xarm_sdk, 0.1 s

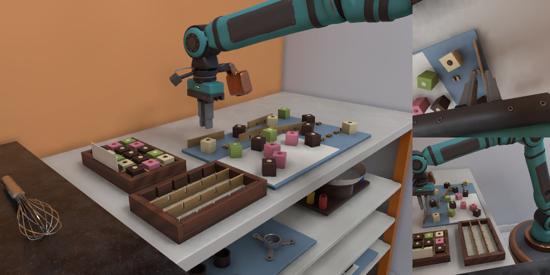R 772 299 70, 0 0 -100, 98 17 0, 16. Camera -91 720 371, 85 -41 -34, -45 -89 -3
arm.set_servo_cartesian([771.9, 299.4, 70.3, -179.9, 0.0, 100.0])
arm.set_gripper_position(124)

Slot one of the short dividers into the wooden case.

arm.set_servo_cartesian([772.6, 299.3, 68.5, -180.1, -0.1, 99.7])
